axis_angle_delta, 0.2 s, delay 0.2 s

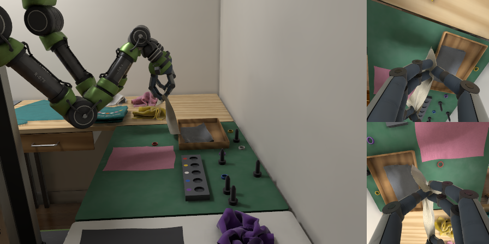R 560 46 205, 5 0 -100, -100 3 -5, 0, tips 0 -6 144, 12 12 144, -12 5 146. L 561 191 211, 5 0 -100, 98 20 5, 0, tips 0 14 144, 12 0 145, -12 0 146. Base. Camera 589 -1149 509, 4 94 -33, 100 -5 -2

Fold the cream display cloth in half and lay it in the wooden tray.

right position: -1.0 0.0 -1.8; rotation: -0.13 0.99 0.04 3.0; thumb: 0.0 0.9 -0.4; index: 0.0 -0.1 0.0; middle: 0.0 -1.1 -0.4
left position: -0.9 0.1 -1.1; rotation: 0.11 0.99 -0.01 2.8; thumb: 0.0 -0.9 -0.4; index: 0.0 0.7 -0.4; middle: 0.0 0.7 -0.4
base: 0.0 0.0 0.0
